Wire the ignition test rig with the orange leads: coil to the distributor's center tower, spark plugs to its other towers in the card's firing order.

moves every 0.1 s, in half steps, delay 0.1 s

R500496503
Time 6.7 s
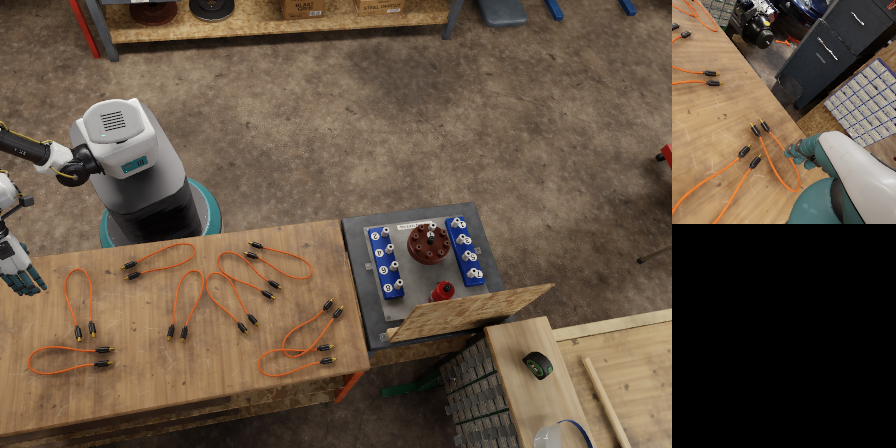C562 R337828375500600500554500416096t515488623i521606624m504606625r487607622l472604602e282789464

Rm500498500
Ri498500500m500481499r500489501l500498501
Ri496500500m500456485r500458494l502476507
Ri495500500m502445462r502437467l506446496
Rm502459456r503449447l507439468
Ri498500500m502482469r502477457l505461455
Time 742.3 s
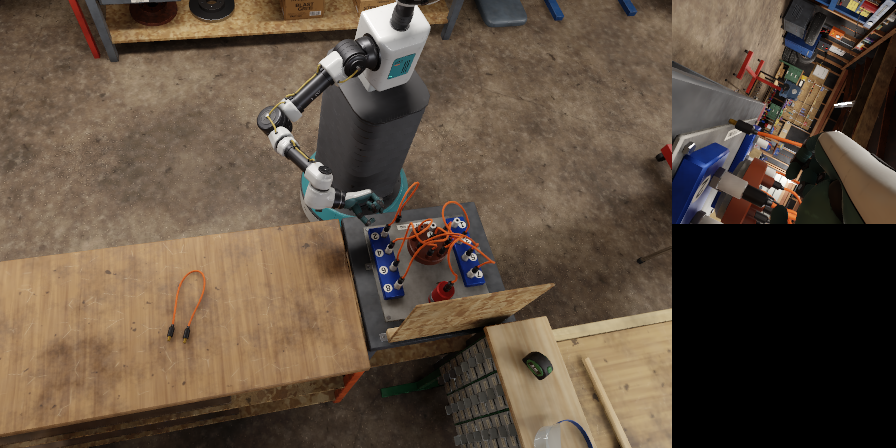C562 R579854439575526439564499577016t517525606i517569607m506543574r490541564l479539558e491840519

Rr500500502
hold
hold
R509514514501500506500
R520532527500502510500
R533550544500504517500
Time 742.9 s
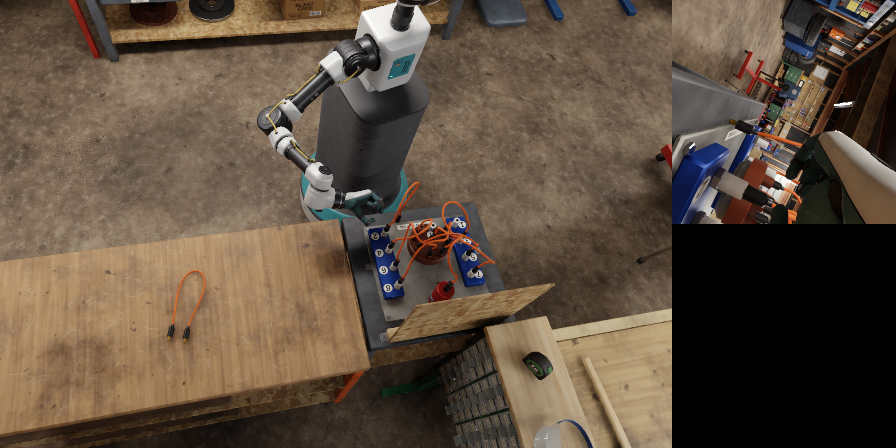C562 R579855440574527439564500577015t517526606i517569607m506543574r490541566l478539559e491841519

R542556555497504520500
R546550563495504521500
R546538566491506516500
R539520558490508510500
R529508546492506504500
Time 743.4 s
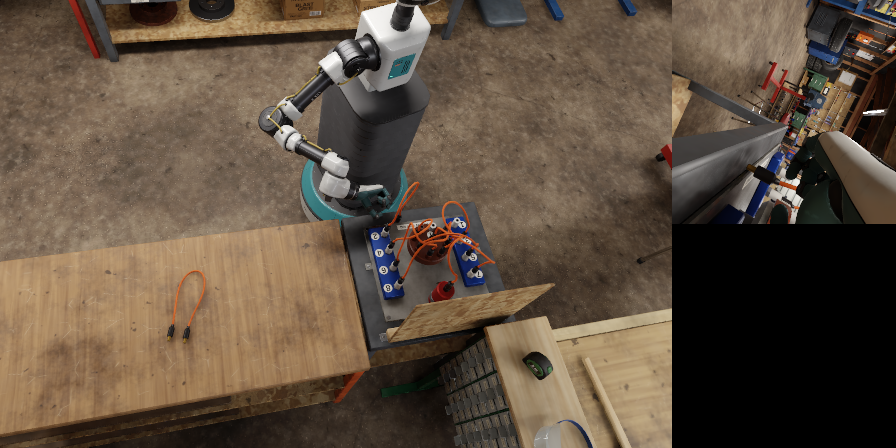C562 R589868453567536435566512574015t517526606i517569607m506543574r490541566l478539559e491849527

R515498523496504502500
R506498509
hold
hold
hold
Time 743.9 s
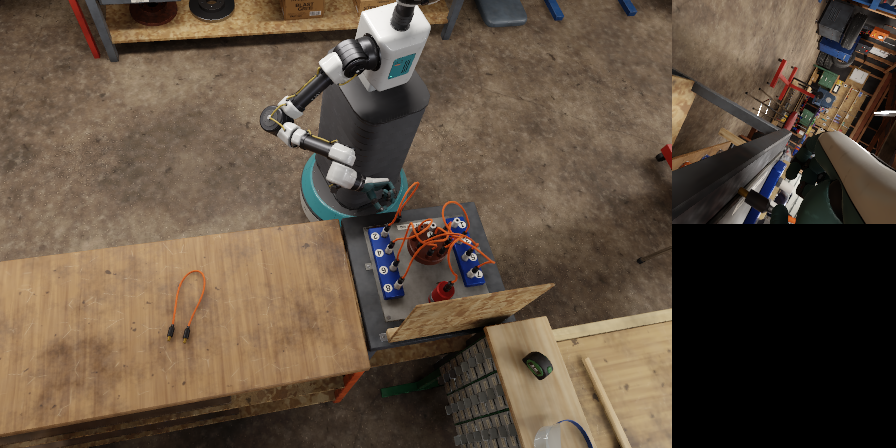C562 R593870459564535432568516572015t517526606i517569607m506543574r490541566l478539559e492853531

hold
hold
R504498501
hold
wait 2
R510502493501502498500
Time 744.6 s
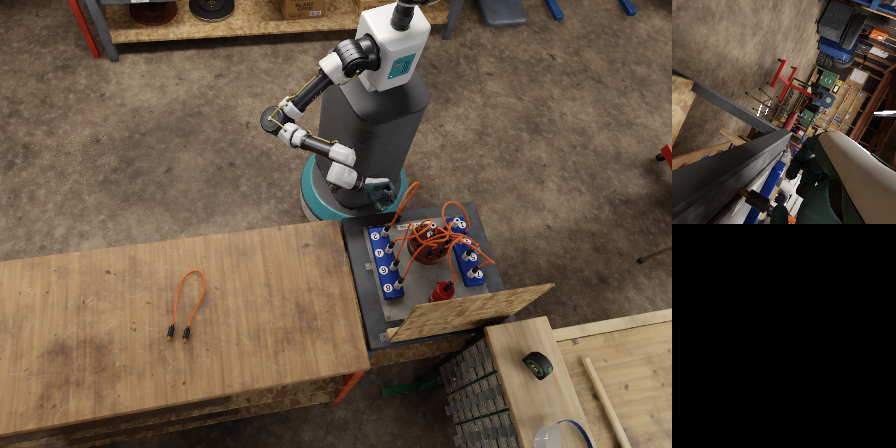C562 R593870459564535432568516572015t517526606i517569607m506543574r490541566l478539559e493854531

R522508484504506495500
R530510475505508494500
R533512472505510494500
R529510474504508495500
R521508481
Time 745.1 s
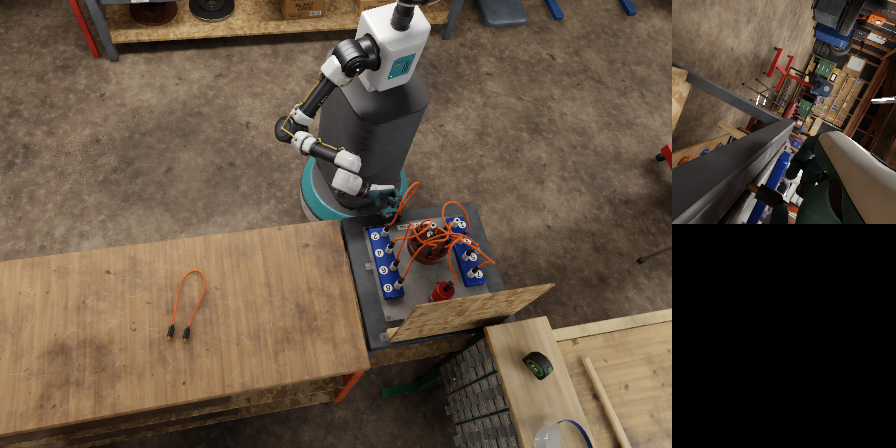C562 R599873452561534429573510568015t517526606i517569607m506543574r490541566l478539559e508869532

R516504485
R515504486
R514504488
R511502491
hold
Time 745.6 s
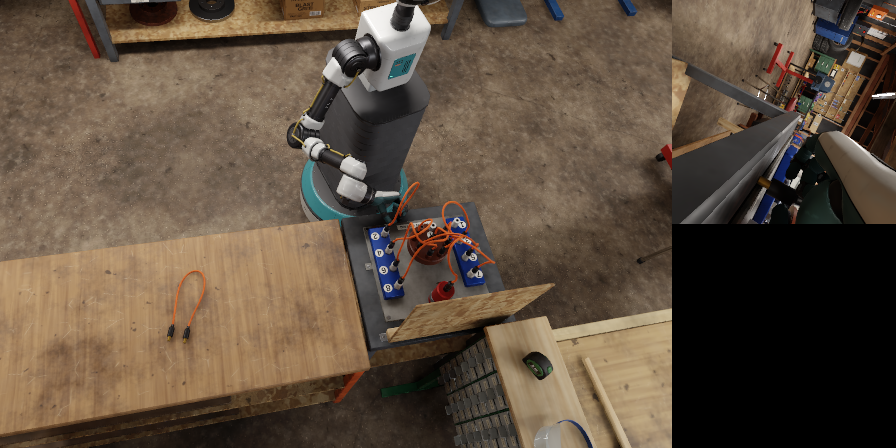C562 R603875448561534429573510568015t517526606i517569607m506543574r490541566l478539559e517873531

hold
hold
hold
hold
hold
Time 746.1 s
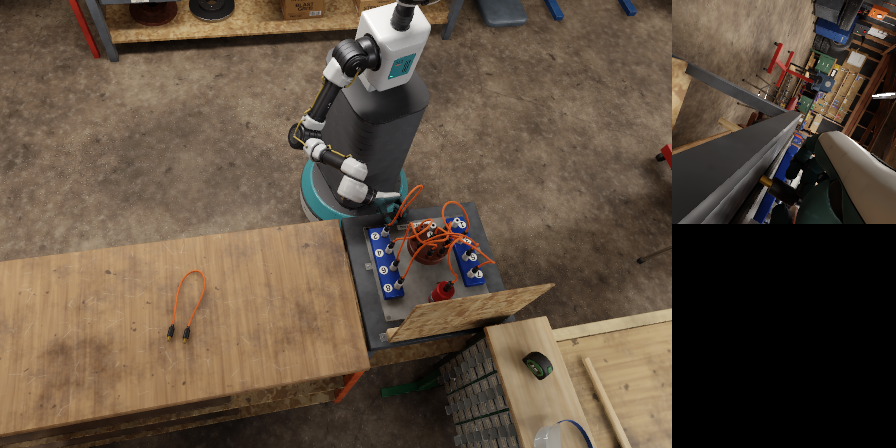C562 R603875448561534429573510567015t517526606i517569607m506543574r490541566l478539559e517873531

hold
hold
Rt500504500i500496500
R502498501
Rt500504500i500496500
Ri500496500
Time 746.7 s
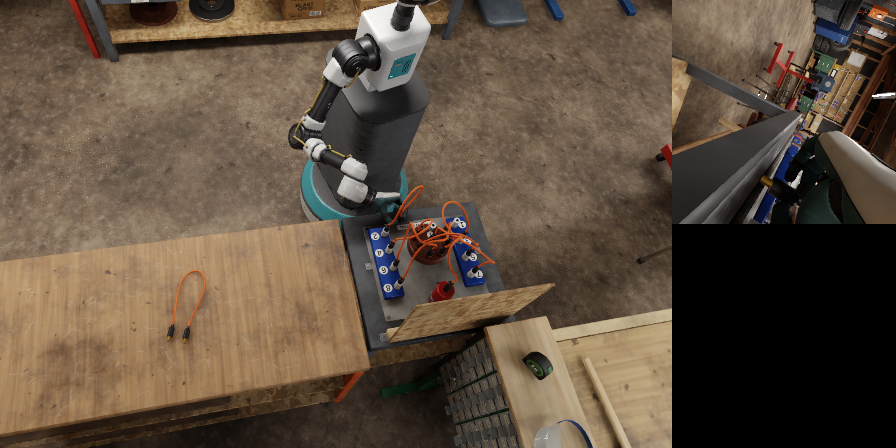C562 R603875448561534429573510567010t517529606i517565607m506543574r490541566l478539559e517873531

Ri500496500
Rt500502500i500495500
Rt500503500i500495500
R503494502i500495500
R503486502t501504498i501495498r500500499
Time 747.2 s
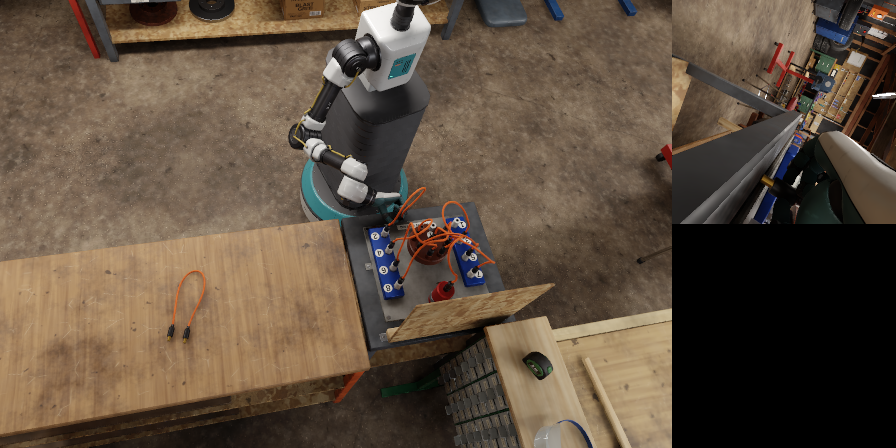C562 R603875448561534429573510567005t517532607i518560608m506543574r490541566l478539559e517873531

R500478503t503517490i504484489m500500498r500500497l501501498
R500482503t504528481i506476480m500500497
Rt505529479i507474478m500500497r500500497l501501497
Rt505530480i507473479m500500497r500500497
Rt504528481m500500497l500500498
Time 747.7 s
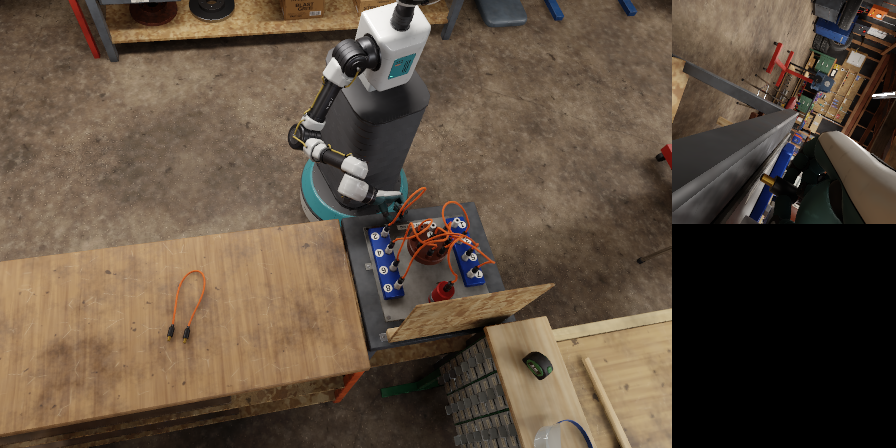C562 R603873448561534429573510567001t518535604i518559606m506543571r490541563l479540557e517873530

Rm500500497r500500497l500500498
R502484501i507471478m500500497l500500498
R504464498m500500497r500500497l500501498
R509440491499504494500
R517420483500506490500i507471477m500500497r500501498l500501498
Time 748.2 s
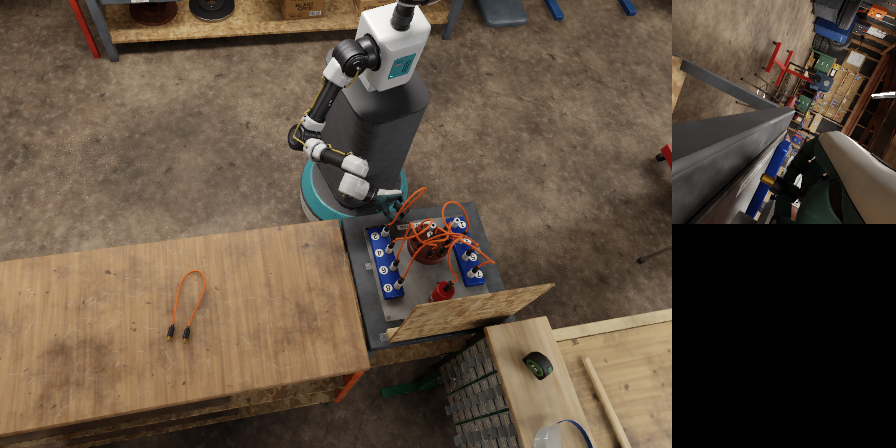C562 R603868448561534428573510567001t518536604i518560607m506543566r490541559l479541553e517872528

R522406474499510487500
R526404467499512484500t504526482i507470475m500501498r499501498l500501498
R533406462498512479500t505527481
R535414456499514474500
R536432454498514472500i507469475m500501499r500502499
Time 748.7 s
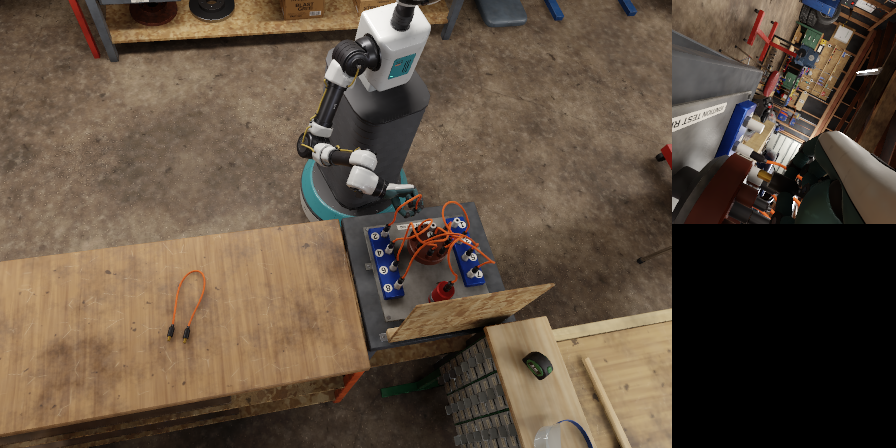C562 R610845439559525423580499560000t518538603i518561608m506544563r490542556l478542551e525870519

R533456458500514470500
R525484469499510477500
R513502485
R504506498500502497500
R500504503
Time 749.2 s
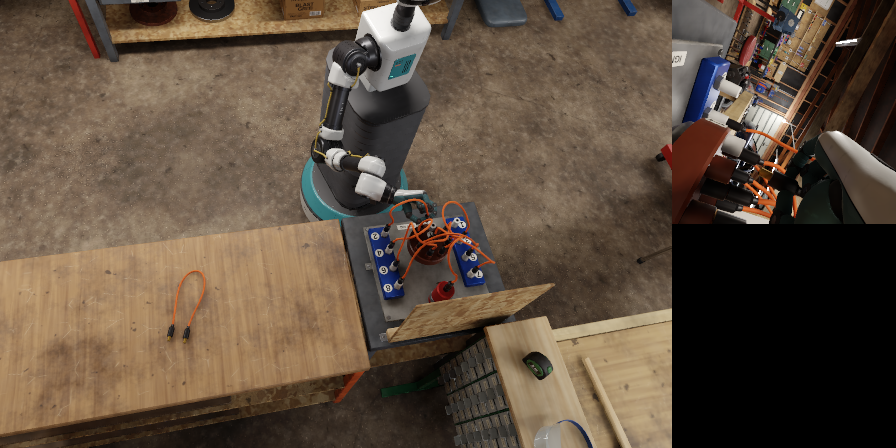C562 R616839430555515418583484553000t519539603i518562608m506545562r490543556l478542551e537872517

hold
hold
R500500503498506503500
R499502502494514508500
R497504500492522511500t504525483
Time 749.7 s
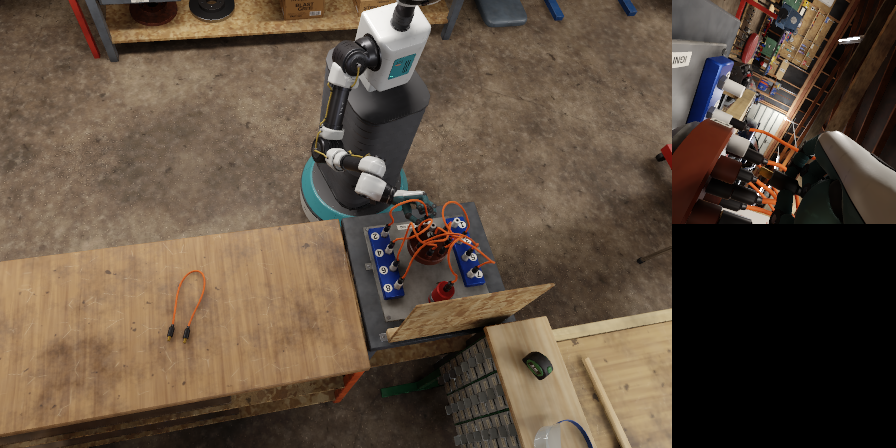C562 R615840430553515416585485551000t519539602i518562608m506545562r490543556l478542551e538873517

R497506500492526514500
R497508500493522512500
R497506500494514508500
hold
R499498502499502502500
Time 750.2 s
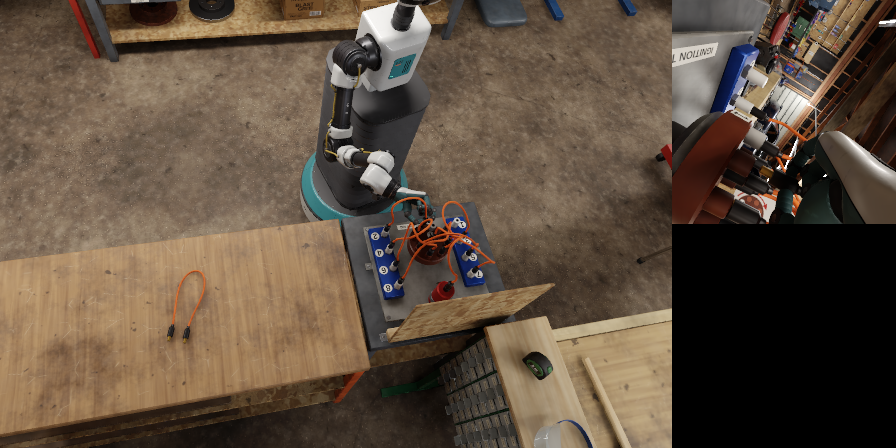C562 R614842429537514408593496537000t519540602i518563608m506545562r490543556l478542551e548878524

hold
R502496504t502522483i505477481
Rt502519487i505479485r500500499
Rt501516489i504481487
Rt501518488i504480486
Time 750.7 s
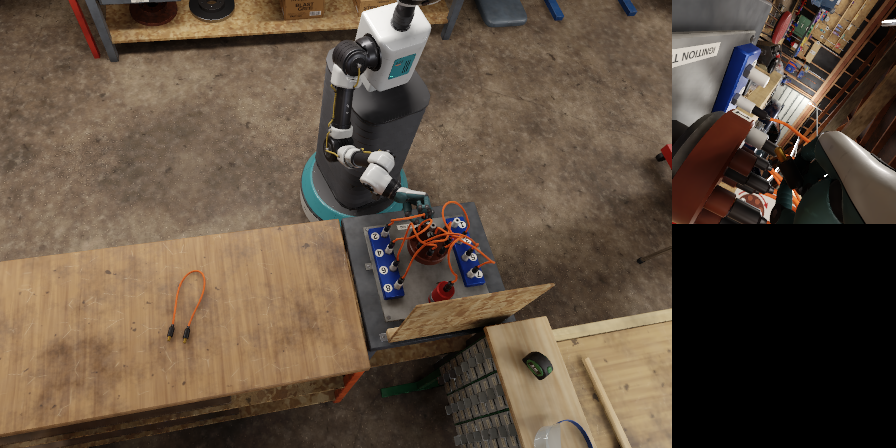C562 R613842429536514408593497536000t520543603i519551606m506545562r490543555l478542551e549878524

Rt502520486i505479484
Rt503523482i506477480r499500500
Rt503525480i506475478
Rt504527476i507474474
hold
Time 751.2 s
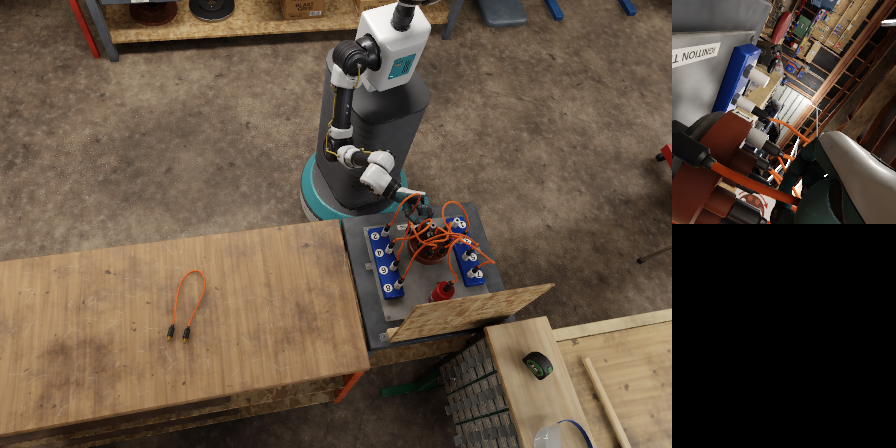C562 R613842429536514408593497536000t520544604i519551607m506545562r489543555l478542551e549878524

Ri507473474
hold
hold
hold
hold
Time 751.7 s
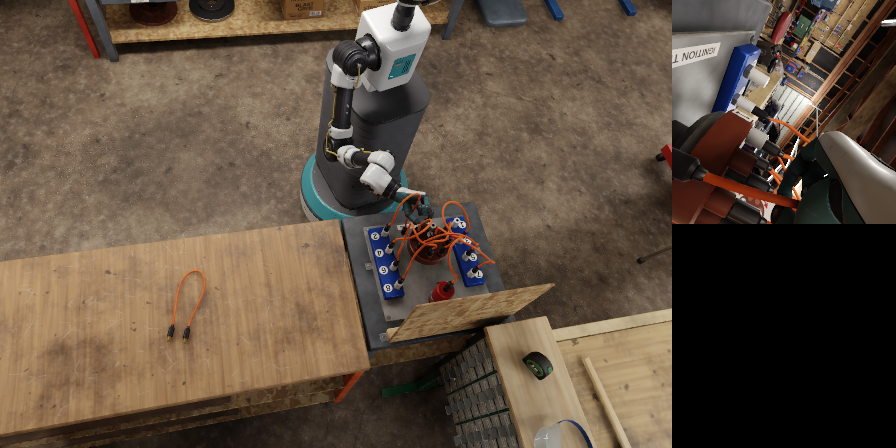C562 R613842429536514408593497536000t520544604i519551607m506545562r489543555l478542551e549878524

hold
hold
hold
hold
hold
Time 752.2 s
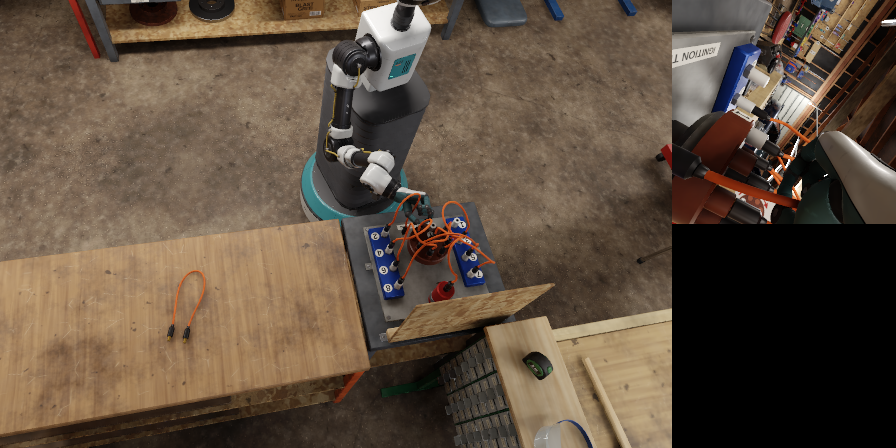C562 R613842429536514408593497536000t520544604i519551607m506545562r489543555l478542551e549878524

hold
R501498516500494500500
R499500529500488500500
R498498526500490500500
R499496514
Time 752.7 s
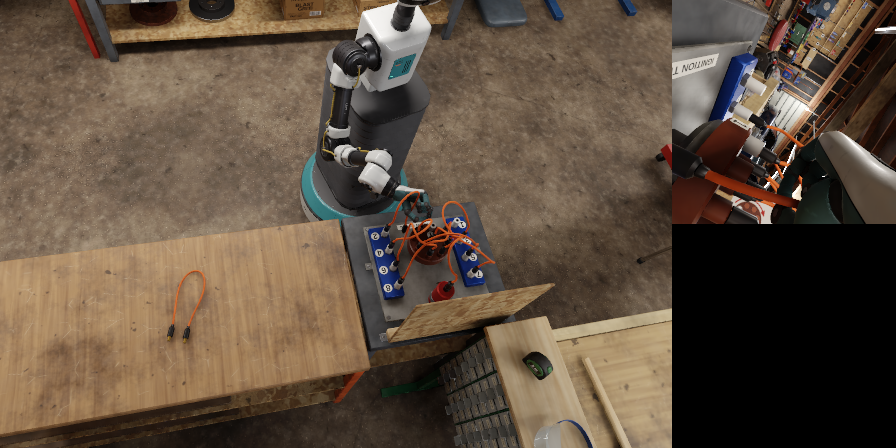C562 R613843432541514410591497541000t520544604i519551607m506545562r489543555l478542551e546878525

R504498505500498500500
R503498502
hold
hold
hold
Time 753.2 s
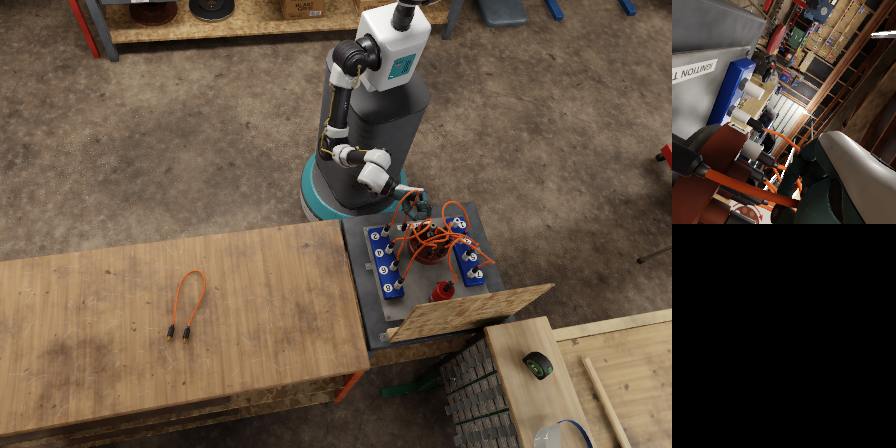C562 R614843433542514410591497542000t520544604i519551607m506545562r489543555l478542551e544878525

R497518555500476500500t504525480i507474477m500500501r500500501
R495542605500452500500t500510497i502488494m500498503r500500503l500500502
R491542610500450500500t497482510i498517508m500500506r501497505l501498506
R497520562500470500500t495469511i496532509m500499510r501498508l501498505
R503504520t496468509i496531506m500500509l500499503
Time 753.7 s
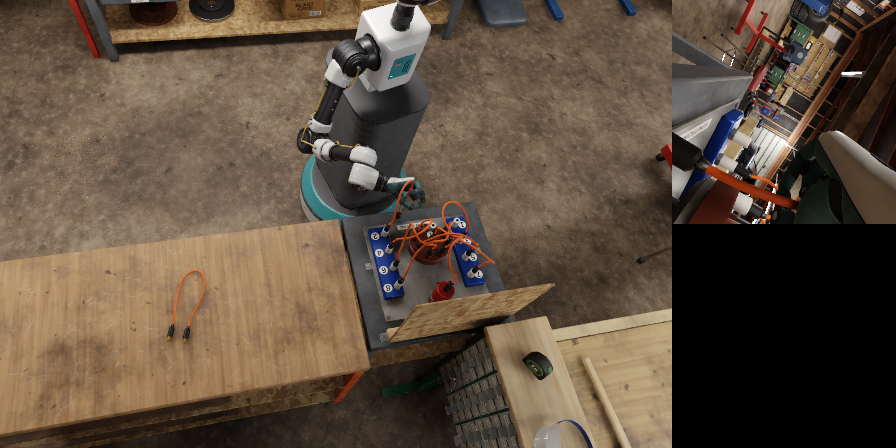C562 R613850451565514425576496565009t517530613i517566615m506544568r490541561l479540556e523875529

Rt496479502r500500504l500500502
Rt499491500
Rr500500502l500500502
hold
Rt501500500
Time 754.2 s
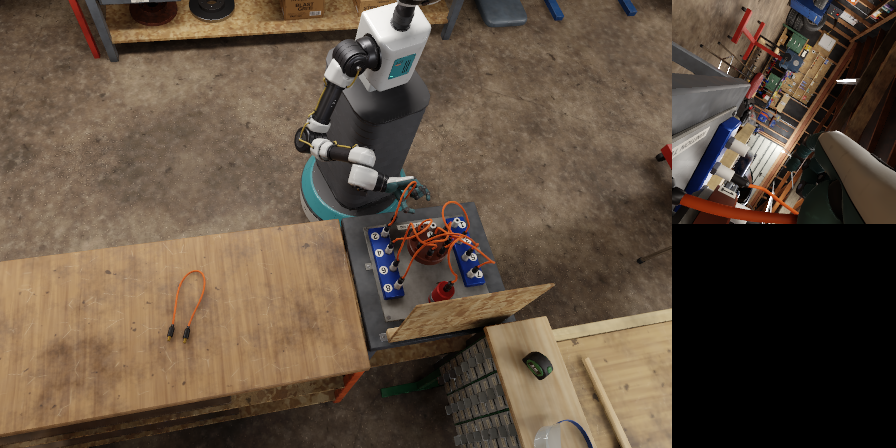C562 R613850451566514426575497566040t514509616i515584616m506544574r490541566l478540558e523874528

Rl501499501
Rl501499501
hold
hold
R498496503
R493496502
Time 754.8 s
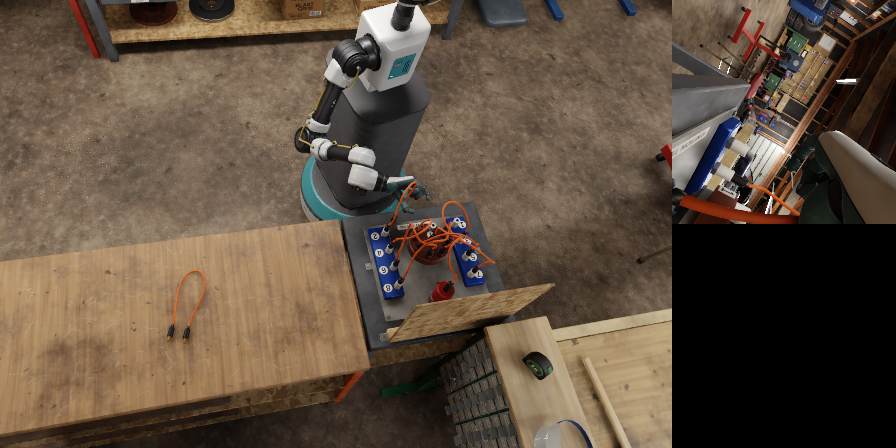C562 R613850451566514426575497566039t515509616i515584616m506544574r490541566l479539559e523875528

R489496502
R483496500
R480496500
R478498503
R476500512
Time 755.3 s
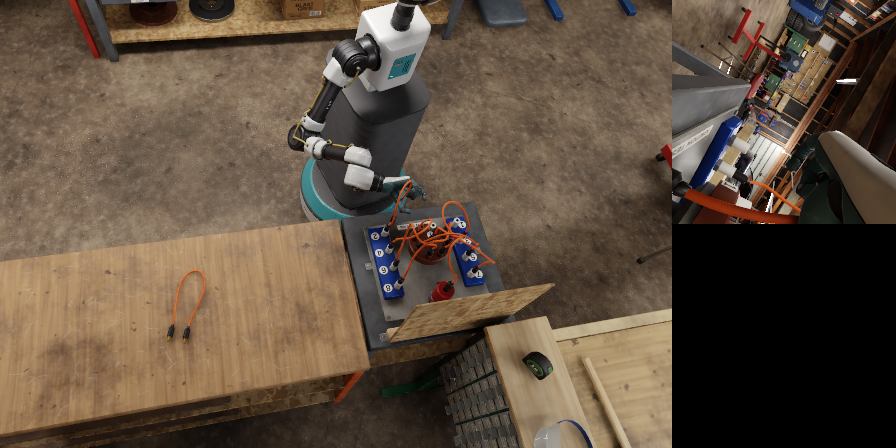C562 R610850450566514426575496566039t515509616i515584616m506544574r490541566l479539559e515871528

R474504526
R472506532
R472506534
R475506531
R480506527
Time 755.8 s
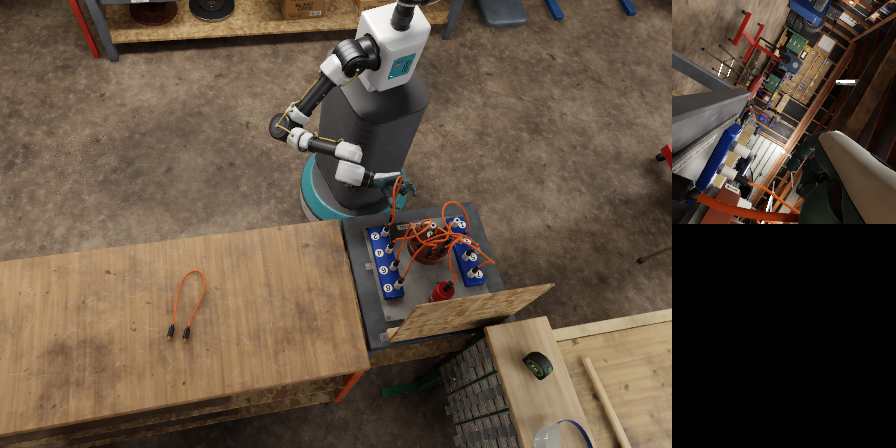C562 R602852456565514426575497566039t515509616i515584616m506544574r490541566l479539559e498859530

R489502519
R496500509
R502498504
hold
hold
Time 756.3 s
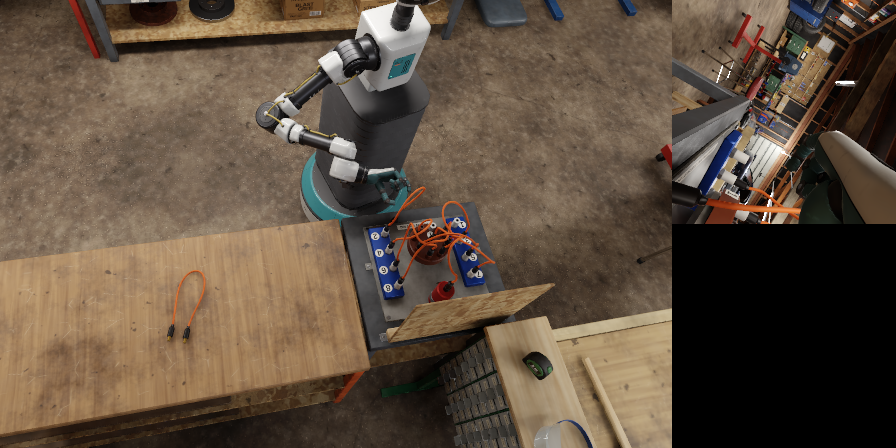C562 R599853460566514426575497566039t515509616i515584616m506544574r490541566l479539559e488848530

hold
hold
R506496502
hold
hold
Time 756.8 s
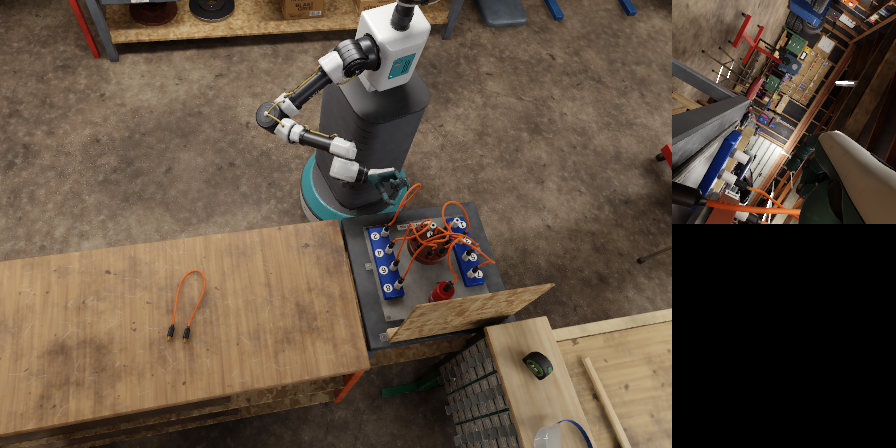C562 R599853460566514426575496566039t515509616i515584616m506544574r490541566l479539559e489849531

hold
hold
R491494491499498504500t500504494i501493491
R475492480497498510500t501512490i501488491
R457504464494496515500t501511492i501489494
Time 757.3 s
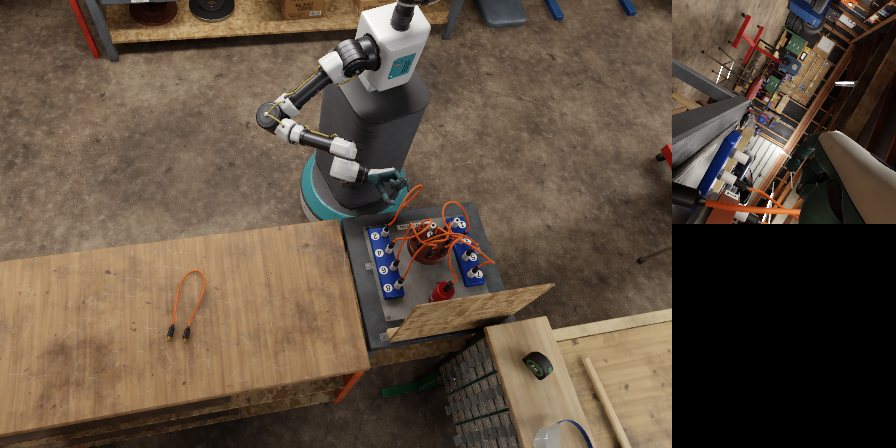C562 R598853459566515426575497566037t515511615i515582614m506544574r490541566l479539559e488847530

R446526456493496520500t501509496i501492499
R442550450495496521500t501503499
R449568458496494519500
R461570469497496515500t500501500
R474558478497498510500t500501500
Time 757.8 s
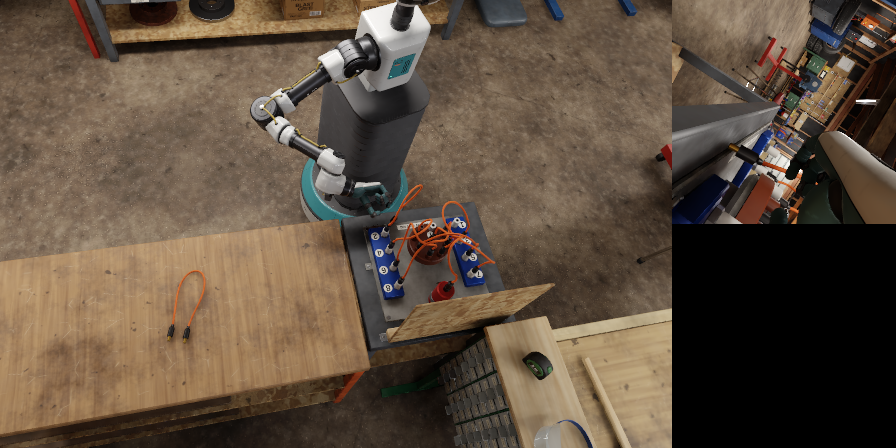C562 R584865447566522428571513569019t517523607i517569608m506544574r490541566l479539559e486840526

R487532491i501497499
R497510498t501508497i502491496m500500498r500500498l500500498
Rt500502500i500501500m500500501r500499500l500500501
Ri499503501m500500501l500500501
hold
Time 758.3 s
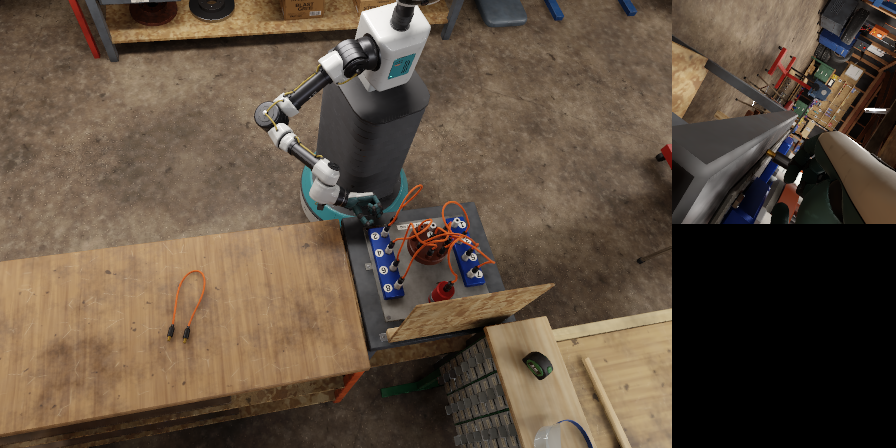C562 R581871445566524428570516569011t517528605i518563606m506544573r491540565l479539558e488844527

hold
hold
R499498502
hold
hold
hold
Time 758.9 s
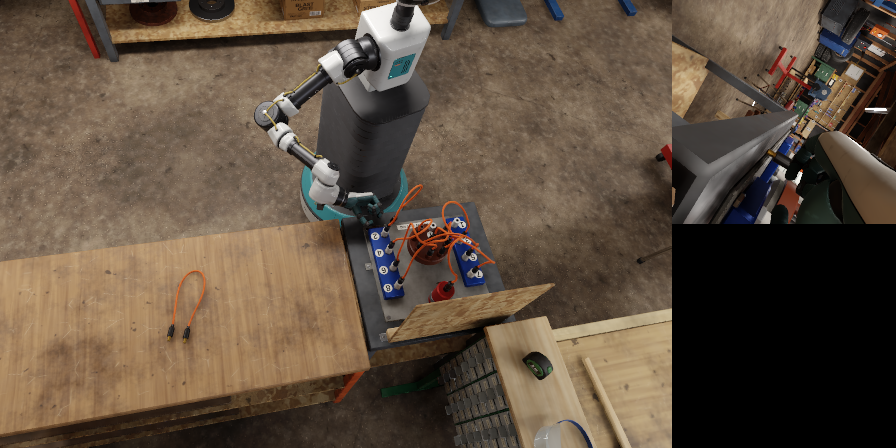C562 R580871445565524428570516569015t517526607i517568608m506544574r491540566l479539560e487843527

B501503497
B502513490
B505527480
B507541470
B510551462
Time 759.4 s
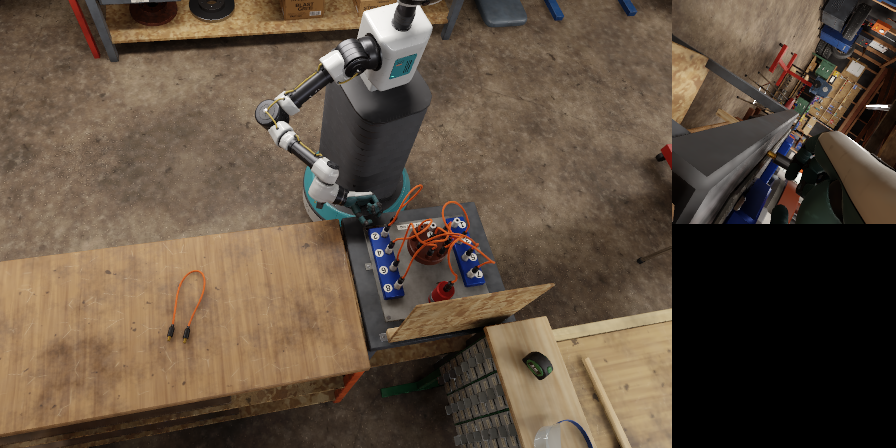C562 R580871446563524426572516567015t517526607i517568608m506544574r491540566l479539560e491843531

R509496501499500502500 B511557457
B512560455
B512559456
B511553460
B509544466
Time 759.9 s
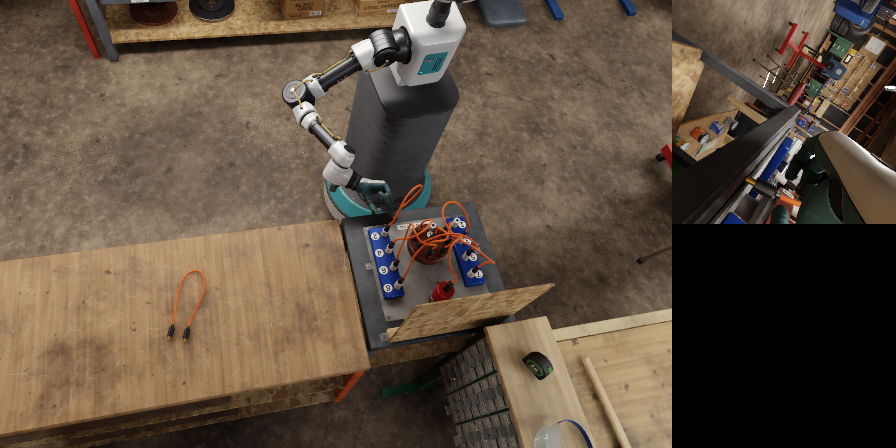C562 R589871456551524417582517555015t517526607i517568608m506544574r491540566l479539560e512843554

B506531476
B503518486
hold
hold
hold
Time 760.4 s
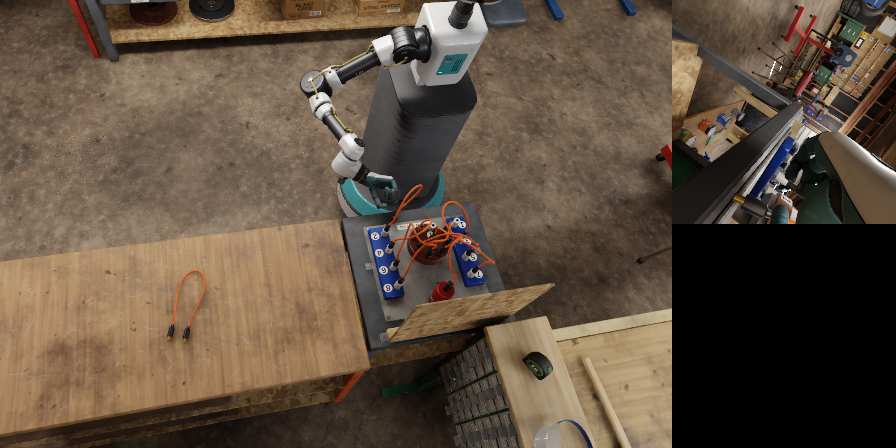C562 R593871460544524414586517549015t517526607i517568608m506544574r491540566l479539560e524843563

hold
hold
hold
hold
hold
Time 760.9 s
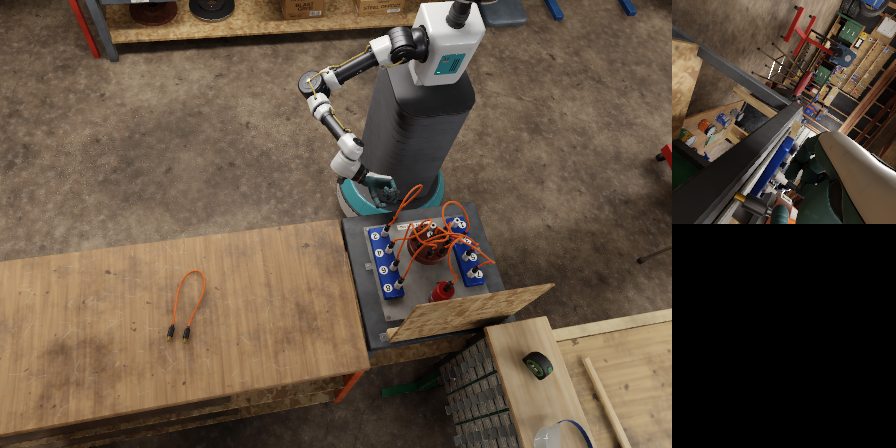C562 R593871460545524414586517549015t517526607i517568608m506544574r491540566l479539560e524843563

R504500488502496501500
R508502476502494504500
R512504464502492504500
R513506462504492505500
R515506466503494502500
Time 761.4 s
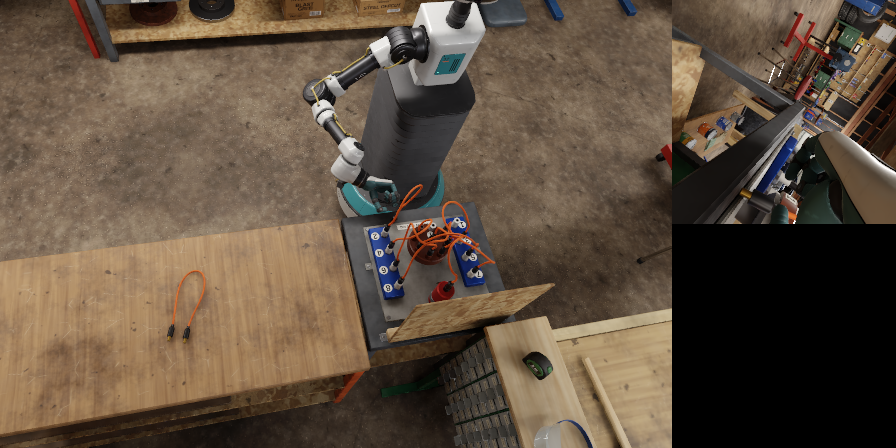C562 R594872456547525416584517552015t517526607i517568608m506544574r491540566l479539560e530852560

R513506475
R513504482
R513502485
R512500487
R510500490
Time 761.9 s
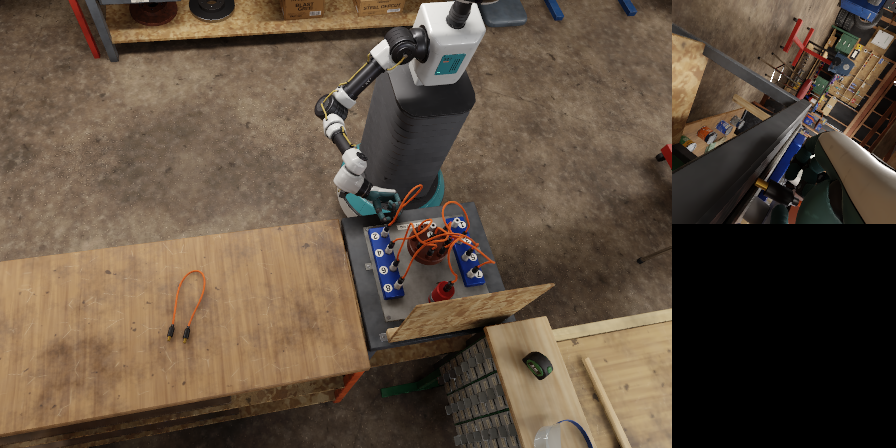C562 R597874449549527417582517555015t517526607i517568608m506544574r491540566l479539560e541860552

hold
hold
R500496503
hold
hold
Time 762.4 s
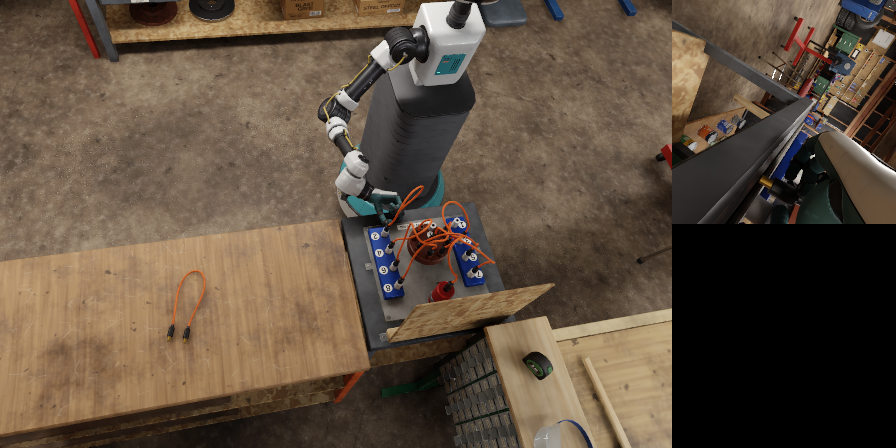C562 R598875447549527417582517555015t517526607i517568608m506544574r491540566l479539560e543862551

hold
hold
hold
R500494503t501505500i501495500
hold
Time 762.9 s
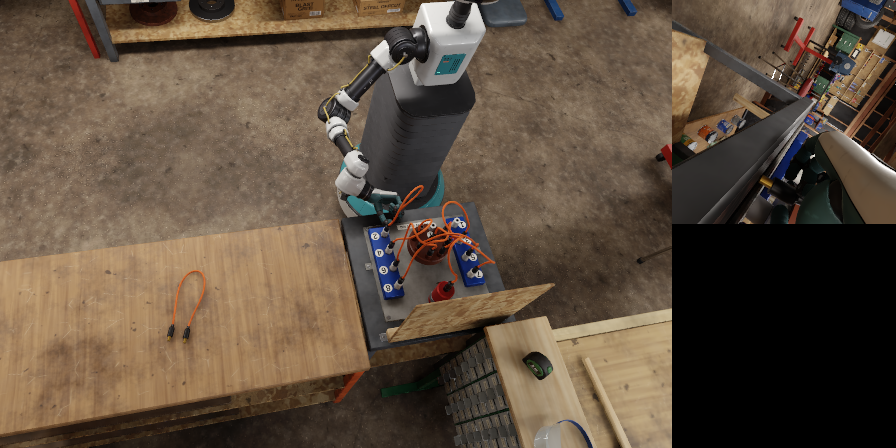C562 R598875447549527417582517555014t517527607i517567608m506544574r491540566l479539560e543862551

Ri501495500
R500496503i500495500
Rt500501500i500495500
Rt500502500i500495500
Rt500499499i500499499
